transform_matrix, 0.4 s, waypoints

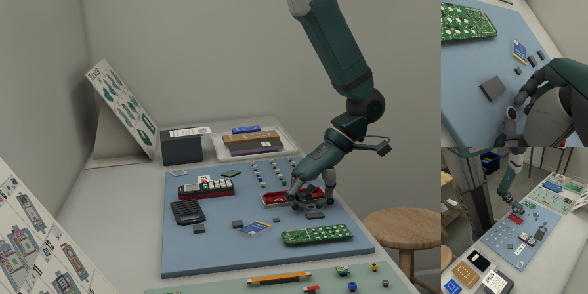R 382 117 810, 14 -4 -99, 91 41 11, 13, tips 17 27 106, 17 67 108, 6 43 74. Camera 462 1191 1249, 8 -96 -26, -99 -5 -9
matrix: -0.400 0.906 0.138 0.382 0.912 0.408 -0.037 0.117 -0.090 0.111 -0.990 0.810; gripper: 0.013; thumb: 0.017 0.027 0.106; index: 0.017 0.067 0.108; middle: 0.006 0.043 0.074

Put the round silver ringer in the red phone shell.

matrix: -0.397 0.907 0.139 0.382 0.913 0.405 -0.040 0.117 -0.093 0.111 -0.990 0.810; gripper: 0.006; thumb: 0.018 0.032 0.106; index: 0.018 0.062 0.108
